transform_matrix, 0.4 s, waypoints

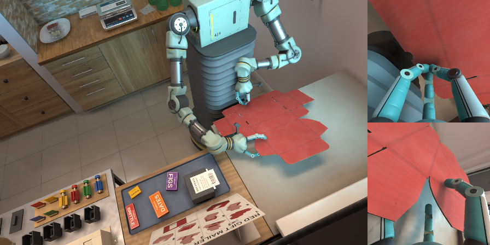R 568 -85 828, 26 90 -34, 88 -8 47, 71, tips 0 -43 146, 38 22 147, -38 22 146. L 284 24 775, 27 -7 -96, 96 0 27, 0, tips 0 7 146, 5 -2 147, -6 -3 147. Base. Camera 934 -501 1802, -56 12 -82, 41 90 -16
right matrix: -0.397 0.880 0.262 0.568 0.423 -0.077 0.903 -0.085 0.814 0.469 -0.342 0.828; gripper: 0.071; thumb: 0.000 -0.043 0.146; index: 0.038 0.022 0.147; middle: -0.038 0.022 0.146
left matrix: 0.016 0.963 0.268 0.284 0.998 0.002 -0.066 0.024 -0.064 0.268 -0.961 0.775; gripper: 0.000; thumb: 0.000 0.007 0.146; index: 0.005 -0.002 0.147; middle: -0.006 -0.003 0.147
base: 0.000 0.000 0.000

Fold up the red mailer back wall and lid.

right matrix: -0.404 0.875 0.267 0.569 0.399 -0.094 0.912 -0.068 0.823 0.475 -0.311 0.828; gripper: 0.072; thumb: 0.000 -0.044 0.147
left matrix: 0.018 0.955 0.296 0.290 0.996 0.008 -0.085 0.026 -0.084 0.296 -0.951 0.805; thumb: 0.000 0.006 0.144; index: 0.001 0.000 0.144; middle: -0.002 0.000 0.144
